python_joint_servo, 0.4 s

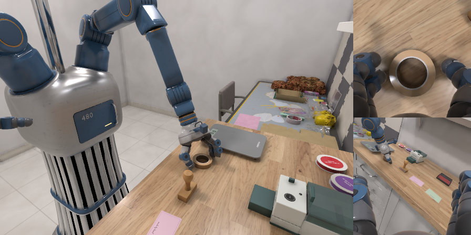R joints 74 37 3 132 72 76 -113, 309 -318 219, 81 58 -7, 57 -76 30, 115, tips 0 -72 116, 15 70 117, -15 70 117. L joints -20 75 -25 87 141 13 -64, 619 47 27, 53 -19 -83, -45 -89 -9, 76, tips 0 50 116, 15 -49 117, -15 -49 117. Torso joints 363. Camera 808 -429 412, -46 77 -43, 86 52 0
right.servo_j([1.289, 0.644, 0.048, 2.306, 1.262, 1.327, -1.975])
right.gripper.move(0.115)
right.move_thumb(0.000, -0.072, 0.116)
right.move_index(0.015, 0.070, 0.117)
right.move_middle(-0.015, 0.070, 0.117)
left.servo_j([-0.351, 1.306, -0.437, 1.519, 2.457, 0.222, -1.122])
left.gripper.move(0.076)
left.move_thumb(0.000, 0.050, 0.116)
left.move_index(0.015, -0.049, 0.117)
left.move_middle(-0.015, -0.049, 0.117)
torso.move(0.363)

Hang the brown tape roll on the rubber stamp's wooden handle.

left.servo_j([-0.352, 1.307, -0.438, 1.519, 2.458, 0.222, -1.122])
left.gripper.move(0.061)
left.move_thumb(0.000, 0.043, 0.116)
left.move_index(0.015, -0.042, 0.117)
left.move_middle(-0.015, -0.042, 0.117)
